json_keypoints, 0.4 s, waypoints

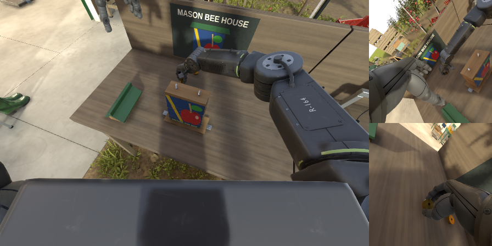R 660 19 42, 0 -1 -100, 82 58 0, 20, tips 12 23 104, 20 56 105, 5 56 105, -9 34 51, -18 34 46. L 482 149 403, 0 0 -100, -76 65 0, 73, tips 12 3 105, 18 -82 106, 4 -83 106, -10 -83 102, -23 -82 89. Base. Camera 120 2 566, 47 0 -88, 1 -100 0
{"right": {"points": [660.4, 20.4, 162.5, 644.1, 7.8, 42.6, 676.8, 31.0, 42.4], "thumb": [12.3, 23.3, 104.3], "index": [19.9, 56.4, 105.1], "middle": [5.0, 55.6, 105.0], "ring": [-8.5, 33.8, 51.4], "little": [-17.9, 33.9, 46.2]}, "left": {"points": [481.9, 148.5, 522.8, 446.7, 179.2, 402.8, 517.5, 118.8, 402.7], "thumb": [12.4, 3.1, 104.6], "index": [18.1, -82.3, 105.9], "middle": [3.7, -82.7, 105.6], "ring": [-10.5, -83.1, 101.9], "little": [-22.9, -82.0, 88.6]}, "base": [0.0, 0.0, 0.000]}

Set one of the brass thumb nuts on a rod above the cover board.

{"right": {"points": [631.5, 21.4, 258.0, 625.8, 10.1, 138.0, 637.1, 33.0, 138.0], "thumb": [14.1, 35.4, 100.8], "index": [18.9, 49.1, 103.3], "middle": [4.9, 49.4, 102.9], "ring": [-8.5, 34.2, 48.6], "little": [-18.0, 33.8, 43.9]}, "left": {"points": [481.9, 147.7, 522.4, 446.7, 178.4, 402.5, 518.0, 118.8, 402.3], "thumb": [12.3, 3.1, 104.6], "middle": [3.7, -82.5, 105.6], "ring": [-10.4, -83.8, 101.8], "little": [-22.9, -82.1, 88.5]}, "base": [0.0, 0.2, -0.001]}
